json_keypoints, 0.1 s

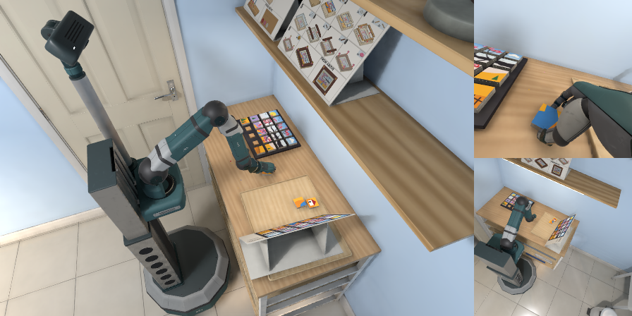R 593 64 15, 16 35 -92, 92 -40 1, 29, tips 15 16 124, 15 77 125, 7 44 67. Base. Camera 178 -784 1227, 19 62 -76, 93 -35 -6
{"arm": {"points": [573.3, 21.0, 125.6, 570.3, 73.4, 14.9, 615.2, 53.6, 15.2], "thumb": [15.2, 16.4, 124.1], "index": [15.3, 77.2, 125.2], "middle": [6.6, 43.7, 66.8]}, "base": [0.0, 0.0, 0.000]}

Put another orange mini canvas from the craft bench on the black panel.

{"arm": {"points": [586.2, 43.1, 132.5, 578.3, 80.3, 17.4, 611.5, 71.3, 17.3], "thumb": [15.0, 21.3, 124.4], "index": [15.8, 71.6, 124.6], "middle": [6.5, 43.7, 66.6]}, "base": [0.1, 0.0, 0.000]}
